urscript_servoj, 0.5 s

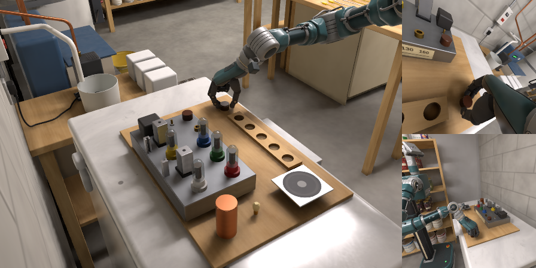R joints -3 60 -1 114 31 -74 53, 476 -401 31, 1 0 -100, 87 -49 1, 28, tips 15 26 124, 23 68 125, 6 68 125, -10 40 66, -21 39 60. Torso joints 712. Base. Camera 854 516 652, -25 -76 -60, -94 34 -4
servoj([-0.0484, 1.0403, -0.0181, 1.9875, 0.5464, -1.2993, 0.9192])
rq_move(182)
set_thumb([0.015, 0.026, 0.124])
set_index([0.023, 0.068, 0.125])
set_middle([0.006, 0.068, 0.125])
set_ring([-0.010, 0.040, 0.066])
set_little([-0.021, 0.039, 0.060])
set_torso([0.712])
set_base([0.000, 0.000, 0.0000])

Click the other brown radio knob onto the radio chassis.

rq_move(235)
set_thumb([0.016, 0.044, 0.120])
set_index([0.023, 0.059, 0.124])
set_middle([0.006, 0.059, 0.123])
set_ring([-0.010, 0.040, 0.063])
set_little([-0.020, 0.039, 0.056])
set_base([0.000, 0.000, 0.0001])
